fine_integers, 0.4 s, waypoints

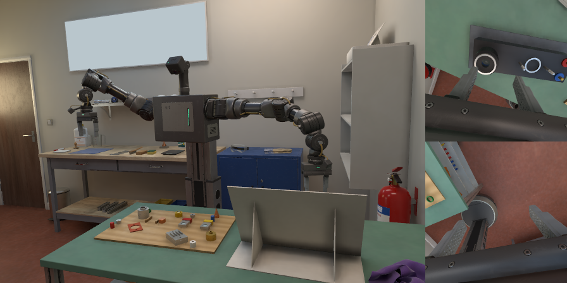R 455 -364 390, 0 0 -100, 0 -100 0, 110. L 320 804 161, 1 0 -100, 45 -89 0, 63. Base. Camera 1616 1050 557, -87 -48 -14, -48 88 -4
45490,-36449,38990,31411,-2,-24,11000,31999,80379,16091,30531,7317,84,6284,0,0,0

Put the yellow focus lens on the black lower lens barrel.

45431,-36465,39018,31415,1,-8,11000,35506,64474,17909,30563,7272,15,6074,3,-1,2
